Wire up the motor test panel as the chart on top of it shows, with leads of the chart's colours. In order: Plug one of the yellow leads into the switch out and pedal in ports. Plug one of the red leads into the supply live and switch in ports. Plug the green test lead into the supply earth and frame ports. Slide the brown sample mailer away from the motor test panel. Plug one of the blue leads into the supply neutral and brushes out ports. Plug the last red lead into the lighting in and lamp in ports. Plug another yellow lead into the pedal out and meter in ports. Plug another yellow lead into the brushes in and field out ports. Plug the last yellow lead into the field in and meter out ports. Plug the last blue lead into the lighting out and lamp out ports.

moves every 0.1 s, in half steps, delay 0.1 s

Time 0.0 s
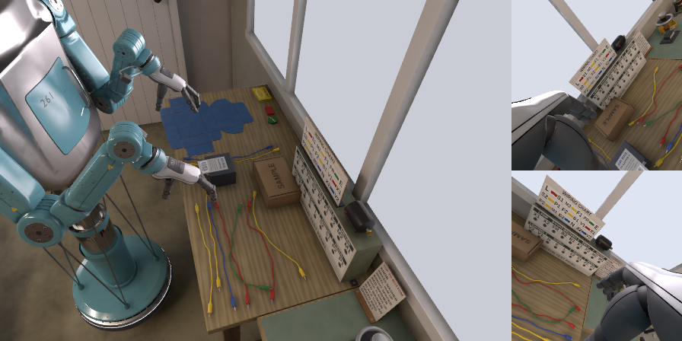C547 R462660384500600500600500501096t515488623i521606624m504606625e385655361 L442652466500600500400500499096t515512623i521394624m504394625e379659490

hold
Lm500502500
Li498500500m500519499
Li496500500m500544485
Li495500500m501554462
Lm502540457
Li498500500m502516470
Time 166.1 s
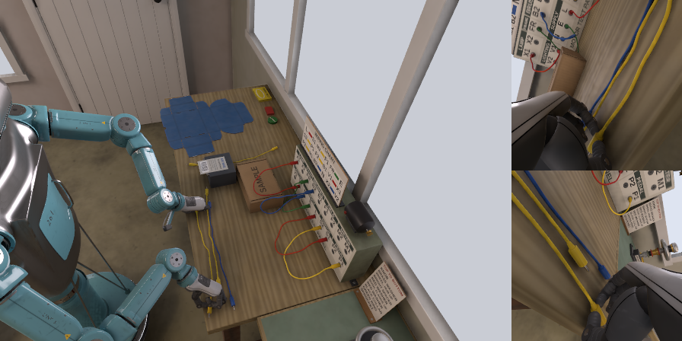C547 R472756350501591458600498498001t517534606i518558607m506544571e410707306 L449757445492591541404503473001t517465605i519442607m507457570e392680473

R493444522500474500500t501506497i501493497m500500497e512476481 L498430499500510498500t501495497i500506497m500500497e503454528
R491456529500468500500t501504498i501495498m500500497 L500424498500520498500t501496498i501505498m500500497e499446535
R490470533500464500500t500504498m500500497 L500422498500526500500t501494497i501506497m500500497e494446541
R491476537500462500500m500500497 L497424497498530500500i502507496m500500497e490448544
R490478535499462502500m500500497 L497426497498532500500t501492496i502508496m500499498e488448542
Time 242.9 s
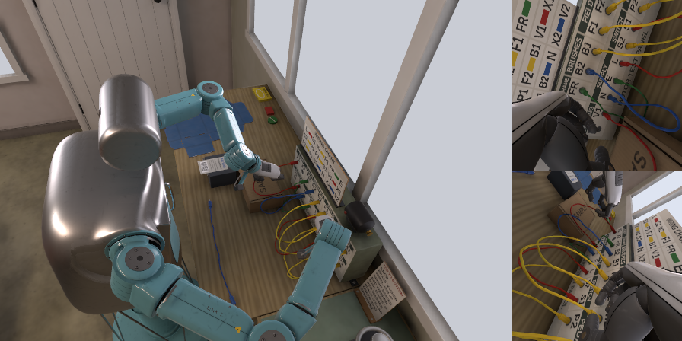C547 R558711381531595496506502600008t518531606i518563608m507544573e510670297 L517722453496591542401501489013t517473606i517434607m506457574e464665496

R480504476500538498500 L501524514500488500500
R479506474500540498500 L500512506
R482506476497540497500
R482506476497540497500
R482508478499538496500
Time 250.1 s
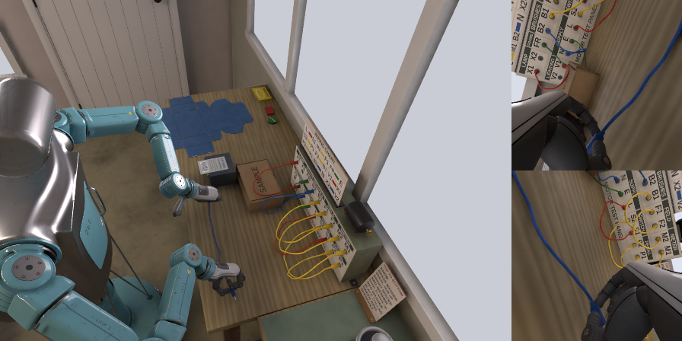C547 R489746362522589459586503552002t517534606i519558608m507544566e451688297 L462746450499591542400503492000t518465606i520442608m506456566e406676491

R501472553484468508500 L496466499500534502500m500499498
R503472553484468508500t501504498m500501498 L496470501500534502500m500499498
R504474555484466508500 L496470501500534500500
R502474555484466508500 L496470499500536500500
R501472553484468508500 L494470500500536502500
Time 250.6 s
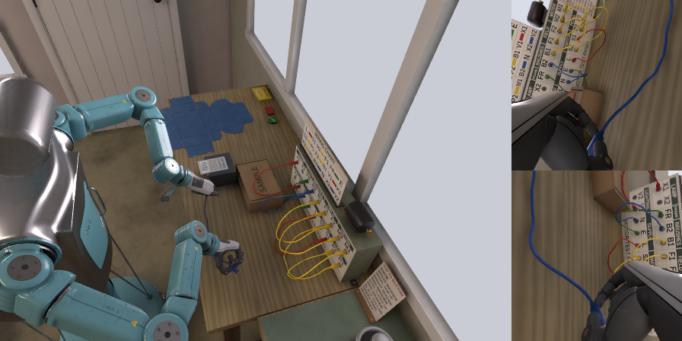C547 R490738376529584453566518573002t517534606i519558608m507545563e457683309 L461737450512590541403503523002t518466606i518442607m506455563e400668499

R501472553484468508500 L494472501500534502500
R501472553484468508500 L494472500499534502500e471466526
R501474553484466508500i500495497 L494472500498534500500e471464524
R503474553484466508500i500496497 L494470500500534500500
R503474553484468508500 L491472498500534502500
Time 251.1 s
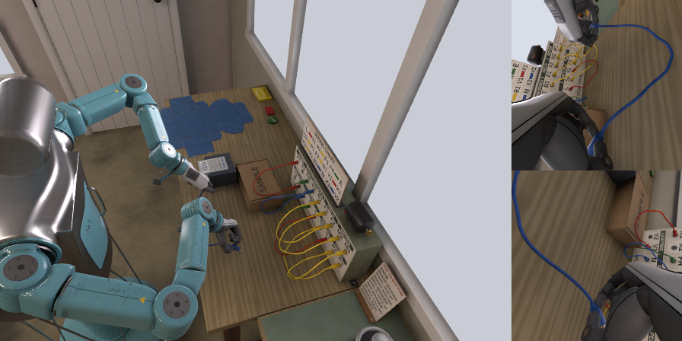C547 R490730390537578451539535585002t518534606i518558608m507545563e461677323 L460729450524590535415502553002t518466606i518442607m506455563e392659505

R501472553484468508500t500505498i501495497 L491472498500536502500
R501472553484468508500t500506497i501494497 L489474499500536502500
R501472553484466508500t501507496i502493496e502468557 L489474499500534502500
R501472551484466508500t501508496i502492495 L487474497500534500500
R503472551484468508500t501509496i502490495 L487474497500534500500
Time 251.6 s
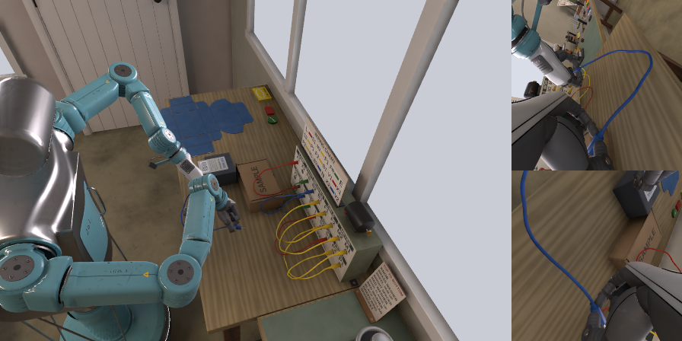C547 R491723404547574451510551586002t517534606i519558607m507545563e462669338 L458722449533590527436500577002t518466606i518442607m506455563e385651509

R501474551484468508500t501510495 L487474497500534502500
R501474551484468508500t501511495i501489494 L487474497500534502500
R502474547485470508500 L489476497500532502500e488468501
R501480537489476505500 L491482498500526500500e488484503
R502486524493484504500 L494488500500516500500e492490502
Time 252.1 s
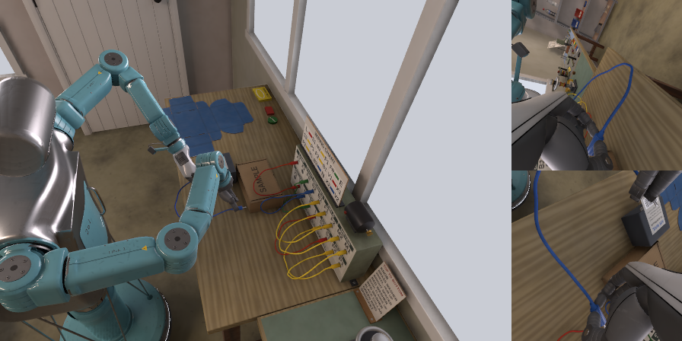C547 R491716417555571455483562576002t517534606i518558608m507545563e458664353 L454715447539591516462500593002t518466606i518442607m506455563e382642509

R501494512496492501500t501510495i502490494 Le498494499
Rt501507497i501493496
R500500500500500500500t501505498i501495497
Lt499497498
hold
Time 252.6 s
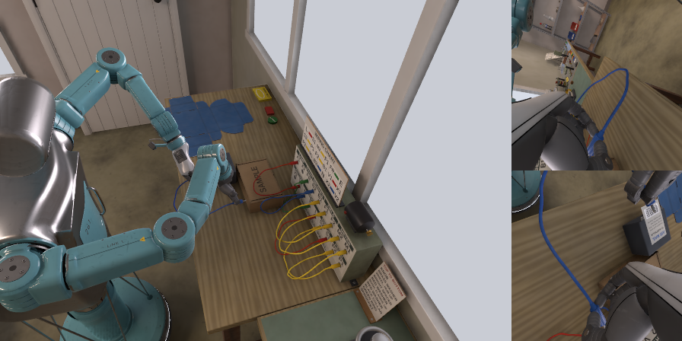C547 R491715420556570456478564574002t517534606i518558608m507545563e457663356 L454714447540591514467500594002t518466606i518442607m506455563e381641509

hold
hold
B502501500
B507506500
R500502500 B515514500
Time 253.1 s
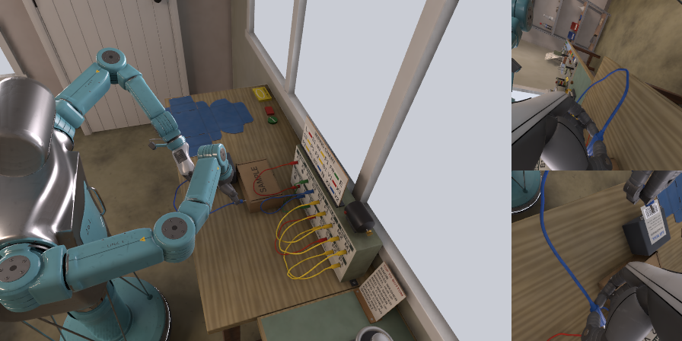C547 R492714420556570456478564574002t517534606i518558608m507545563e458663357 L455714448540591515466500594002t518465605i518442607m506455563e382641510

B524522500
B532530500
B538536500
B542540499
B545543499
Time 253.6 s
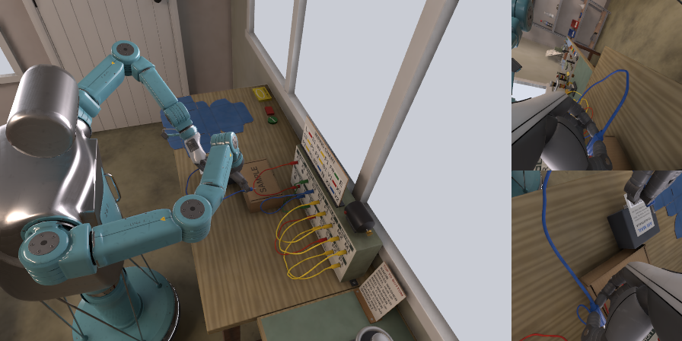C547 R503715439556570456478564574002t517534606i518558608m507545563e470663378 L465714467540591514466500594002t518465605i518442607m506455563e394641531

B547544500
B547544500
B545542500
L500500498 B541538499
B535533499
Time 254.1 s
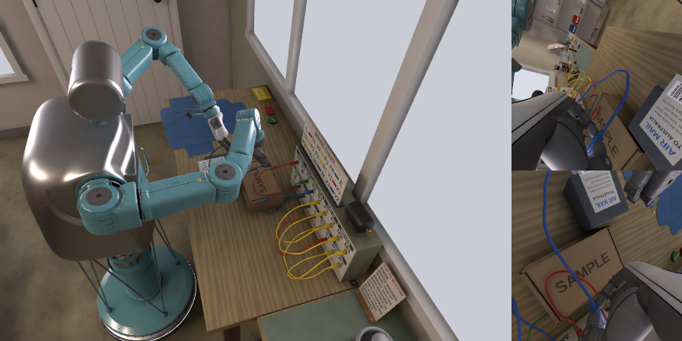C547 R522715471556570456478564574002t517534606i518558608m507545563e487663407 L484715499540591514467500594002t518465605i518442607m506455563e412641561

B529527500
B522520500
B513513500
hold
hold
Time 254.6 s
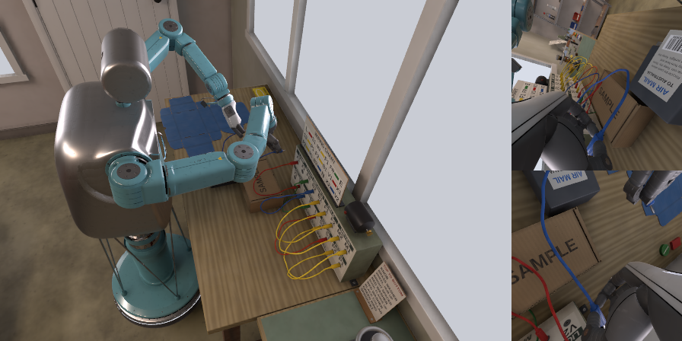C547 R529715484556570456478564574002t517534606i518558608m507545563e494663420 L492715511540591514467500594002t518465605i518442607m506455563e419641573

hold
hold
hold
hold
hold
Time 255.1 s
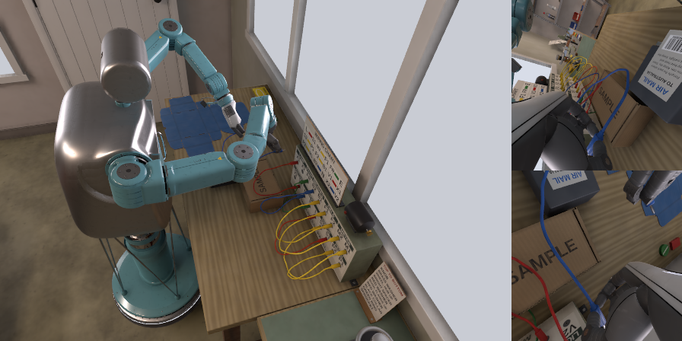C547 R528715483556570456478564574002t517534606i518558608m507545563e494663419 L491715511540591514467500594002t518465605i518442607m506455563e418641573

hold
R500498500 L500498500
Re506506499 Le497506503
Re510512498 Le495514505
Re514516497 Le493520506
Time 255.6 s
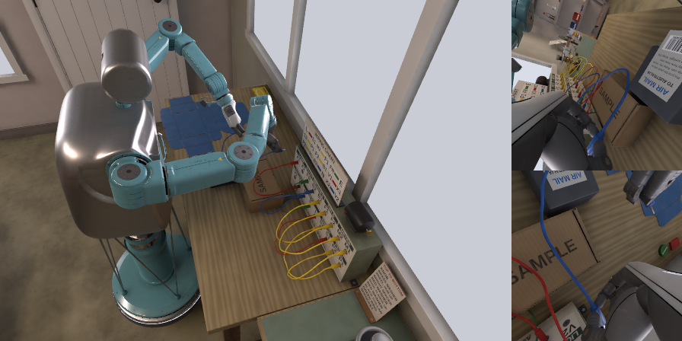C547 R528715483556570456478564574002t517534606i518558608m507545563e495665419 L491715511540591514467500594002t518465605i518442607m506455563e418643573

Re514516499 Le493520506
R500496500e516520498 L500496500e494524508
R500496500e516520500 Le494526508
Re516522500 L500500500e494528508
R500500500e516522500 Le496528507
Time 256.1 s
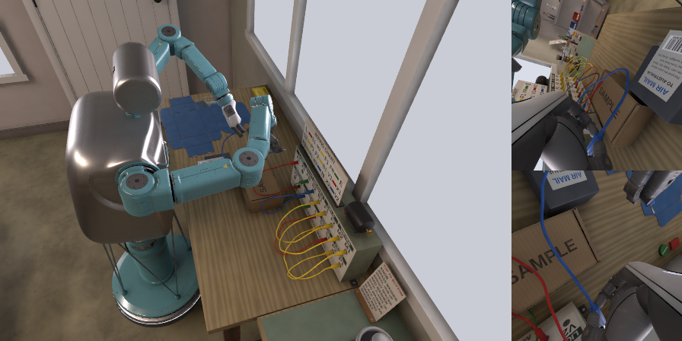C547 R528714483556570456478564574002t517534606i518558608m507545563e499670418 L491714511540591514467500594002t518465605i518442607m506455563e417649575

Re515520502 Le498528507
R500500500e513516501 L500502500t499497499e497524505
Re509512502 Le499518504
R500502500
Re502506501 Le500506502
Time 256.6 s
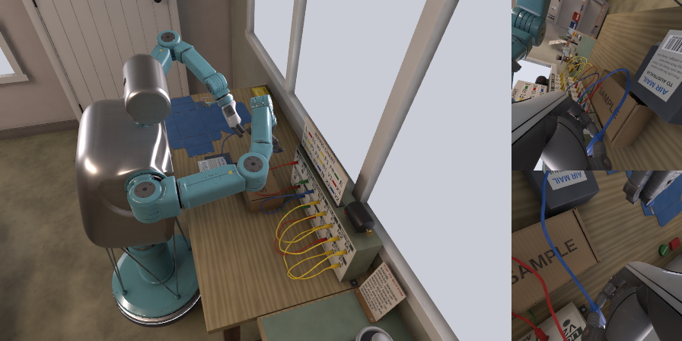C547 R528715483556570456478564574002t517534606i518558608m507545563e502674419 L491714511540591514467500594002t517465606i518442607m506455563e416655577

hold
hold
hold
hold
R498522507 L503512489
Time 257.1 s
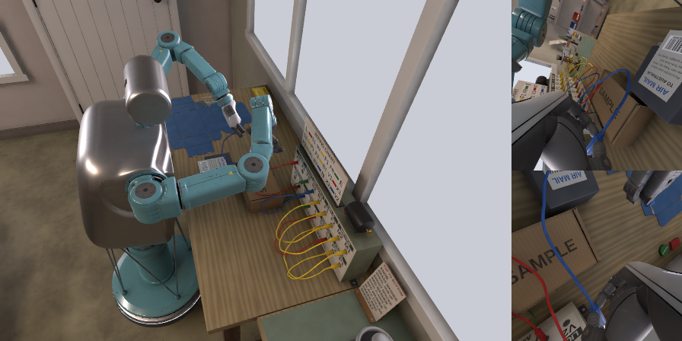C547 R528715483556570456478564574002t517534606i518558608m507545563e502674419 L491714511540591514467500594002t517465606i518442607m506455563e416655577

R497546513 L506522476
R496568517t499505499i501494497 L509526471
R500580515e495532514 L508522475498502500500
R508578500e500528498 L504512484
R518562481500500500500t501505497 L500504494
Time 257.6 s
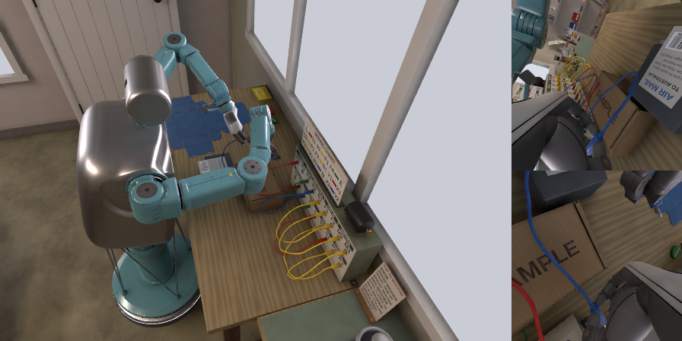C547 R528731486556570455478564573002t516534607i518558608m507545563e501682421 L493719505540591513467500595002t517465606i518442607m506455563e423655574

R524544465t501505498
R525532459
R525524459
R525520459
R524518463
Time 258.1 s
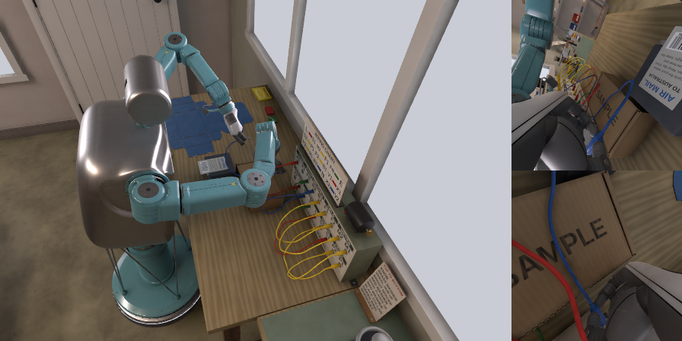C547 R535740476556570456478564574002t517534607i518558608m507545563e504687411 L493719505540591513468501595002t517465606i518442607m506455563e423655574

R521516468
R512508481
hold
R500500500t501506497
hold
hold
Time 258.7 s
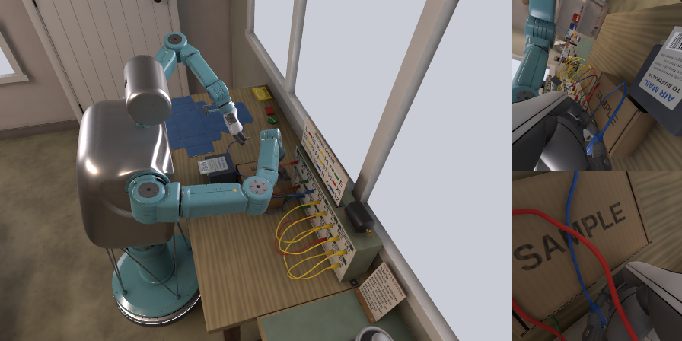C547 R538742472556570456478564574002t517534607i518558608m507545563e505688407 L493719505540591513468501595002t517465606i518442607m506455563e423655574

R505502503499500502500
R509502504497500505500
R509502504
R511500503
R511500503
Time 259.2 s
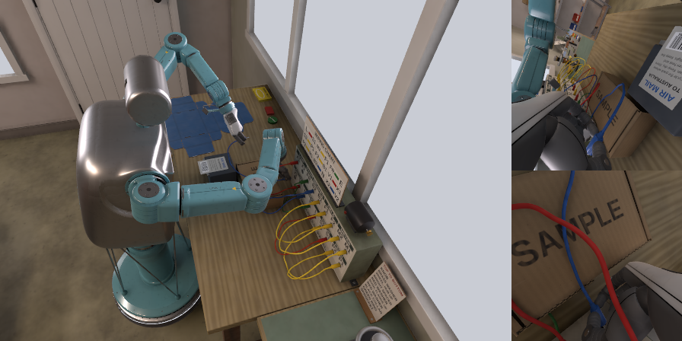C547 R539743472554571455477565573002t517534606i518558608m507545563e504688410 L493719505540591513468501595002t517465606i518442607m506455563e423655574

R511500503
R511500503
R511500503
R509500502t501506497
Rt501507497i502493497
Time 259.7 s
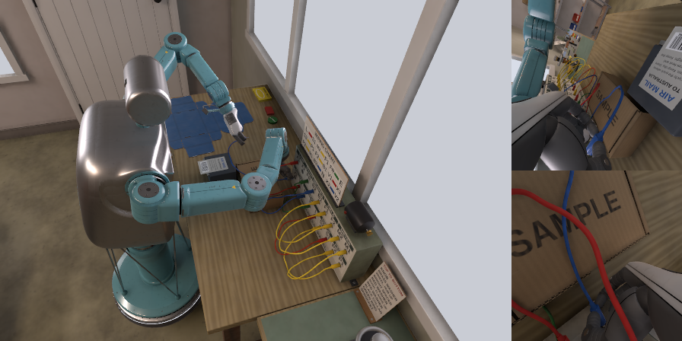C547 R542743473554571455477565573002t518534606i518558608m507545563e504688411 L493719505540591513468500595002t517465606i518442607m506455563e423655574

Rt501508496i502492496
Rt500510495i501491495
R502500500t500513493i501488493
R506498499t501518489i503483489
R510496498502500500500t502519489
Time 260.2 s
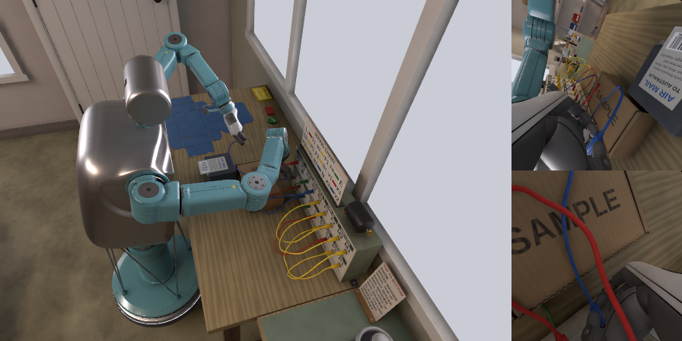C547 R542742473554571455477565573002t518535606i519557608m507545563e504687411 L493719505540591513468501595002t517465606i518442607m506455563e423655574

R514496499
R516496500i503482488
R519496503
R519494503
R518492499
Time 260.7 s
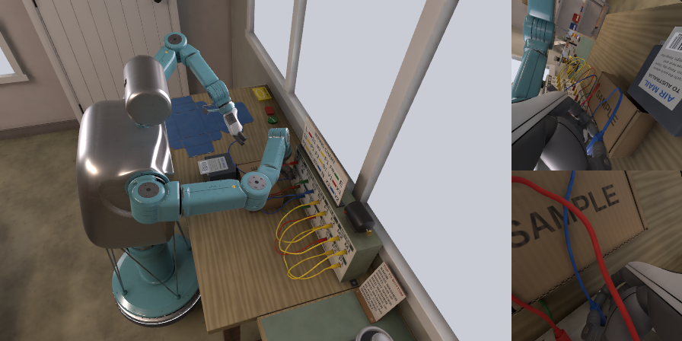C547 R544742473554571455476564573001t519536606i519558608m507545563e504687412 L492719505540591513468501595002t517465606i518442607m506455563e423655574

R520492497
R520492497
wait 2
R514494499t500509495i501490494
R512496499t499500500i500499500
R508498500500502500500t500499500i500501500
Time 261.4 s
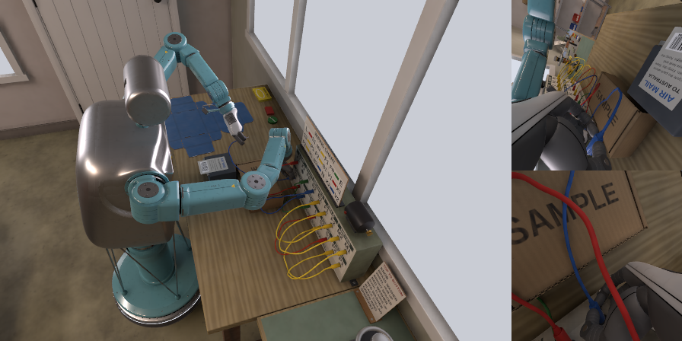C547 R545742473555571455476564573001t520536605i519560609m507545563e504687412 L493719505540591513468501595002t517465606i518442607m506455563e423655574

R502500500t499498501i500501500
R494498501t500497500i500501499
R487494505t500496501i500502499
R478482518500498502500t499494501i499505499m500499504
R470468530t498496501m500499506
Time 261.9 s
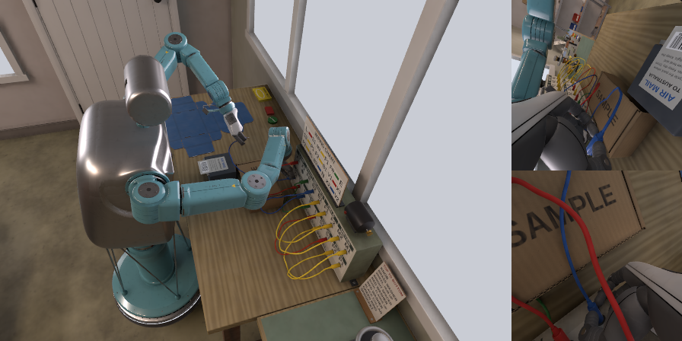C547 R542740475554571455476564573007t520531606i519563608m507545564e504687413 L493719505540591513468500595002t517465606i518442607m506455563e423655574

R465452548t498498500m500500506
R459440558i499500500m499500506e487460553
R456422540m499500505
R455410509t499499500m500499504
R455412478509502502500m500500502 Lt501498500i501505497
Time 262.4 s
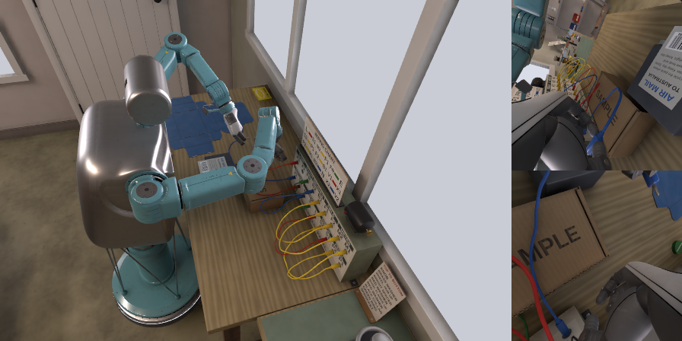C547 R530720484554572456475563573010t518529606i518565608m506543573e502677420 L493719505540591513468501595002t517466606i518442607m506455563e423655574

R453426460518502506500 L500500500
R456454449527502510500m500500501
R459480444532502511500 Lt500495498i501505497
R464498441536502512500
R467506442536502512500
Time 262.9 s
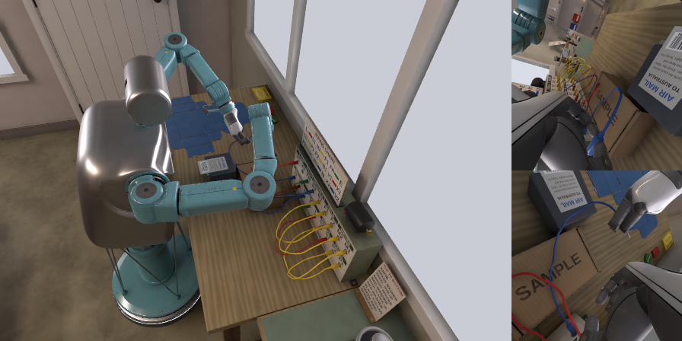C547 R520712473548584474473542586011t517529607i518565608m506543574e508678397 L493720505540591513468501595002t517466606i519443607m506455563e423656575

R467508442536502512500
R465510443536502512500e484540388 L503500497
R459518442536502514500e472542388 L518496481
R451528444534502512500 L537494460499500502500
R438544452527500510500 L557490438497502503500
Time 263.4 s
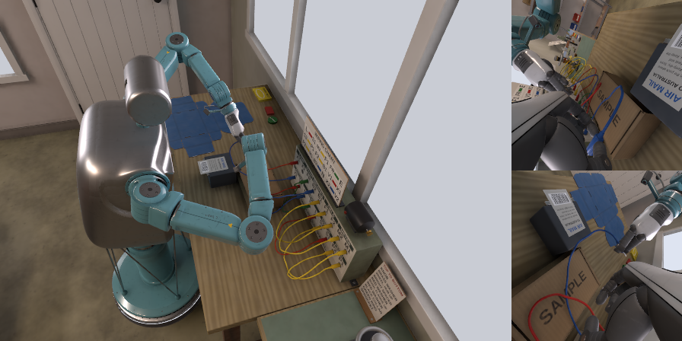C547 R509716458539592503471509595011t517529607i518565608m506543574e502690367 L497719501539591513468501595002t517466606i519443607m506455563e428654572

R429560464518500506500 L568490427495502503500e586478439
R425572480 L573488422495502503500
R430580491502500501500 L573488420495502503500t501494498i501506497
R446590505 L573488420495502503500t501493497i502507496
R465594515 L575488421494502501500t501492497i502508496
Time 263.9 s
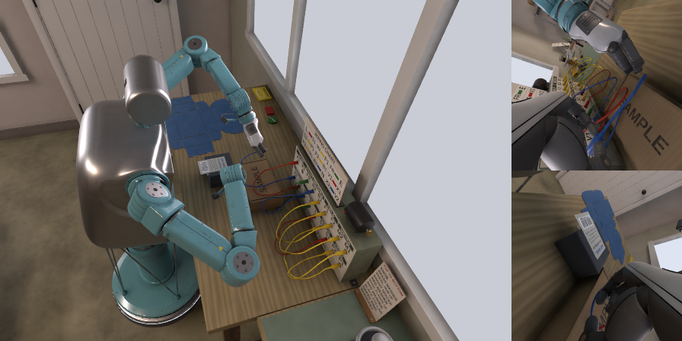C547 R492736454536593511471500596011t517529607i518565608m506543574e493704357 L515716481536593508469504595002t517466606i519443607m506455563e450652555

R480580519 L575490421494502501500t501491496i502510495e562518427
R490558517 L573498422494502501500t501490496i501510494e559522421
R496532509 L571516429494502501500t501490495i501511493
L567534440494500501500
L560536466496500501500
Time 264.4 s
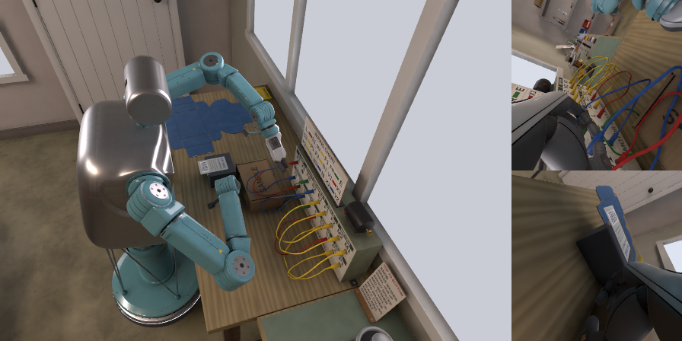C547 R489749457536593511471500596011t517529607i518565608m506543574e491712359 L536719460533594502470508595001t517465606i519443607m506455563e466661535

L549528492
R500500500 L530516505
hold
Lt501491496i502509494m500499500
Lt501495498i501506496
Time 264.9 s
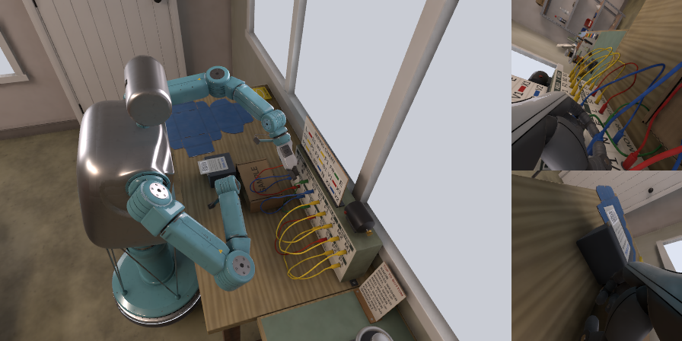C547 R489749457536593511471500596011t517529607i518565608m506543574e491712359 L541722460533594502471508595001t517465606i519443607m506455563e469667531

Lt501496499i501505497
hold
L502498501
L507498502500504500500
L509500504
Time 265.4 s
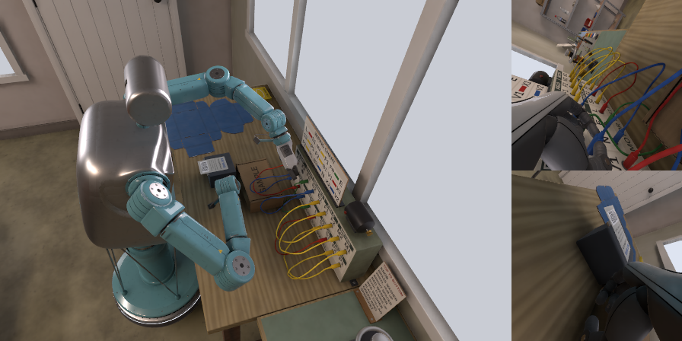C547 R489749457536593511471500596011t517529607i518565608m506543574e491712359 L542722460533594502472508596002t517466607i519443607m506455563e469668530

L511500503498504500500
L511498501
L509500502500500500500
L509500504
L512500505
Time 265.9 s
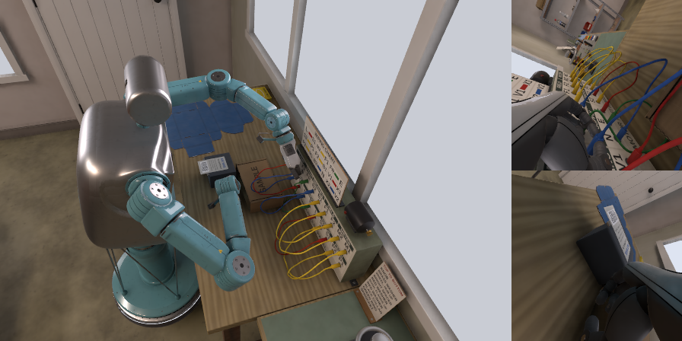C547 R489749457536593511471500596011t517529607i518565608m506543574e491712359 L544722461533594501473509596002t517466607i519443607m506455563e469670529

L511500503
L511500503t500495498
L509500504
Lt500494497i501506496
L500500500t500492497i501508496
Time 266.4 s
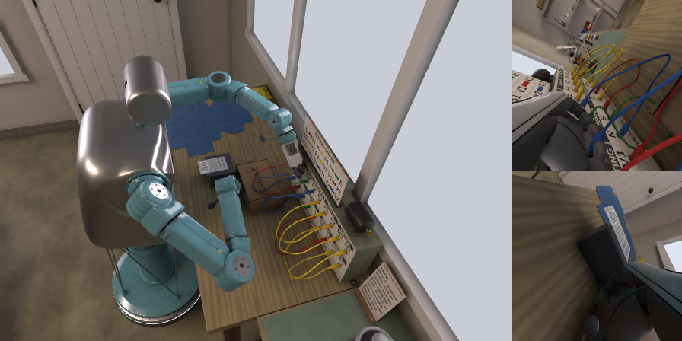C547 R489749457536593511471500596011t517529607i518565608m506543574e491712359 L546722462533594501473509596002t518466606i519443607m506455563e470671528

hold
hold
Li502508495
hold
hold
L505502503t500494497i500507496
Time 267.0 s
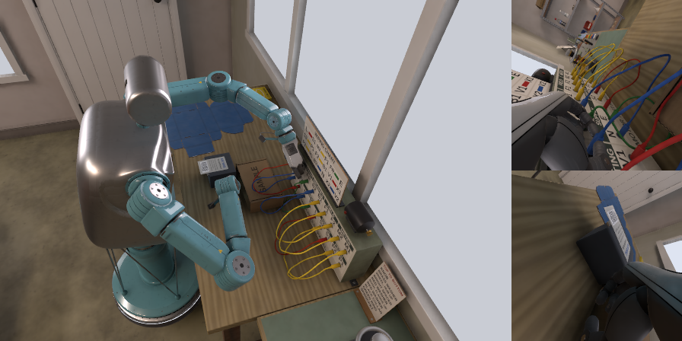C547 R489749457536593511471500596011t517529607i518565608m506543574e491712359 L546722462533594501473509596002t517465606i520443607m506455563e470671528

L508502506t501493497
L512502507t501492496i501509495
L517502508t501490495i502511493
L517500510t501488494i503513492
L517500512500500500500t501486493i503514491
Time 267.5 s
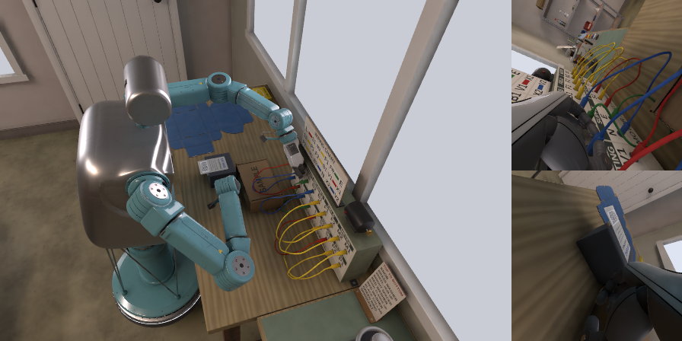C547 R489749457536593511471500596011t517529607i518565608m506543574e491712359 L547722462533594501474509596002t518465605i518443607m506455563e470672527

L518502514t500485492i503516490
L517502516t500483491i504517488
hold
Lt500483490i503517489
hold
hold
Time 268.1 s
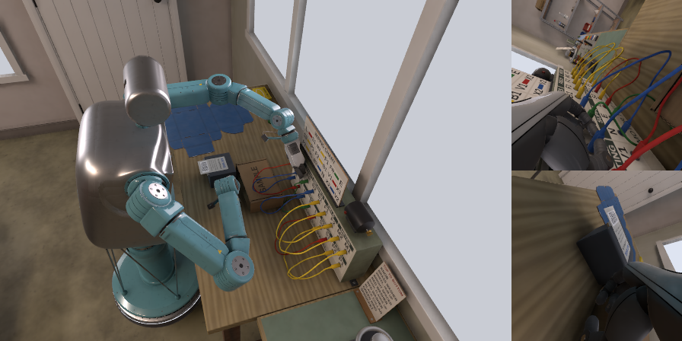C547 R489749457536593511471500596011t517529607i518565608m506543574e491712359 L548722462533594500475509596001t520464605i518442607m506455563e470673526

R513494511499500504500t499494500i499505500 L514502513t500491496i502509495
R524488521498500507500t499493501i499507500 L511502510500498500500t499500500i500501500
R529486524498500507500t499494500 L508502506t500501500i500499500
R526490520500500506500t500498500 L503502503500500500500t499503501
R522494513499500504500 L496498499t500503502i500499500
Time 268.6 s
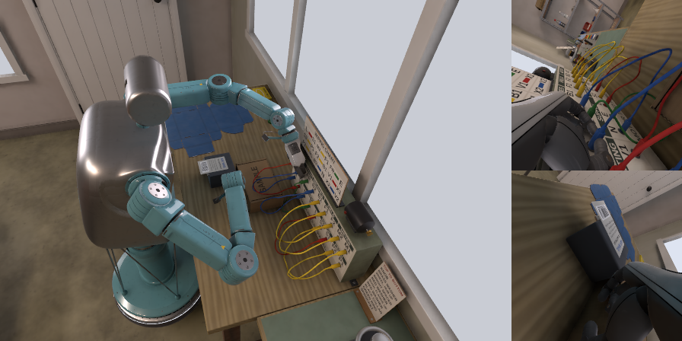C547 R493746461532594510471500596021t516522607i517572608m506543574e494710364 L548722463533594501474508596003t520465605i518440608m506455563e470673527

R517498508 L493492498t500503500i500498499
R514500505 L485476498t500503500
R513500503 L475458500
R513498503 L458446506500492500500t499501500i500499500m500501504e479442540
R516500504 L442446517502482501500t498500501i499499501m500502507
